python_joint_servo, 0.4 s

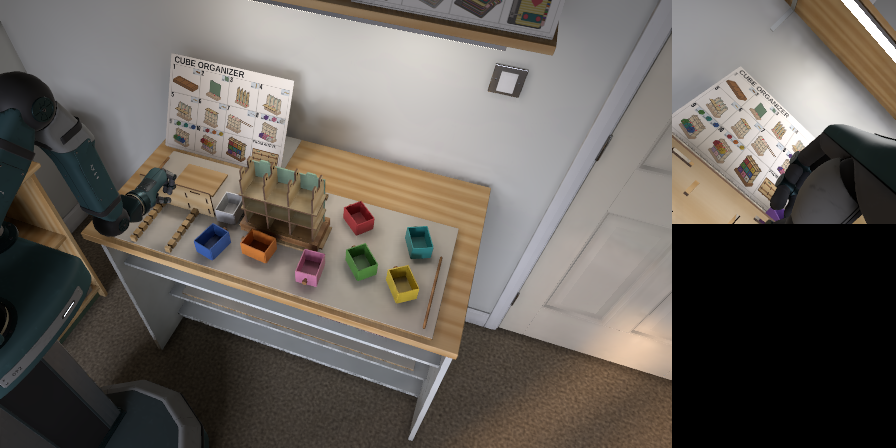R joints -87 50 128 -71 0, 73 549 155, 3 59 -81, 5 81 59, 6, tips 13 14 125, 20 36 106, 5 35 103. Torso joints 758. Base. Camera 773 -183 1108, -19 62 -76, 94 33 3
arm.servo_j([-1.516, 0.874, 2.227, -1.233, 0.008])
arm.gripper.move(0.006)
arm.move_thumb(0.013, 0.014, 0.125)
arm.move_index(0.020, 0.036, 0.106)
arm.move_middle(0.005, 0.035, 0.103)
torso.move(0.758)
base.move(0.000, 0.000, 0.000)

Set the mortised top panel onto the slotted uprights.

arm.servo_j([-1.520, 0.874, 2.226, -1.232, 0.008])
arm.gripper.move(0.007)
arm.move_thumb(0.013, 0.015, 0.125)
base.move(-0.008, 0.000, 0.000)
